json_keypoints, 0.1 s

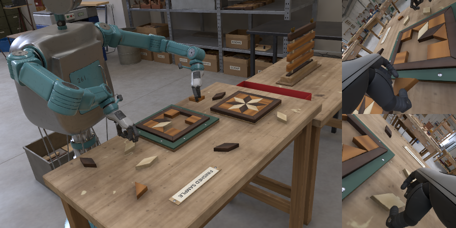R 365 -98 39, 0 0 -100, 96 -29 0, 30, tips 16 16 107, 16 78 108, 6 44 74. L 513 287 67, 0 0 -100, -40 91 0, 20, tips 17 -22 107, 17 -71 108, 6 -43 66. Base. Camera 1086 -1003 687, -44 78 -43, 89 44 -12
{"right": {"points": [365.4, -98.6, 159.0, 340.8, -90.9, 39.1, 389.0, -105.5, 38.8], "thumb": [15.5, 15.7, 107.0], "index": [15.8, 78.3, 107.9], "middle": [6.4, 43.7, 74.0]}, "left": {"points": [513.1, 287.5, 187.3, 505.1, 305.6, 67.2, 521.4, 268.8, 67.4], "thumb": [16.9, -21.8, 106.7], "index": [16.8, -70.7, 108.0], "middle": [6.3, -43.4, 65.6]}, "base": [0.0, 0.0, 0.000]}

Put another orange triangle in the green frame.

{"right": {"points": [365.4, -98.2, 159.0, 340.9, -90.7, 39.1, 388.9, -105.2, 38.9], "thumb": [15.4, 15.5, 106.9], "index": [15.8, 78.4, 107.9], "middle": [6.4, 43.7, 74.2]}, "left": {"points": [498.3, 245.7, 187.3, 496.9, 258.1, 67.3, 499.8, 232.7, 67.3], "thumb": [17.4, -27.5, 105.3], "index": [17.9, -63.8, 105.6], "middle": [6.3, -43.3, 63.6]}}
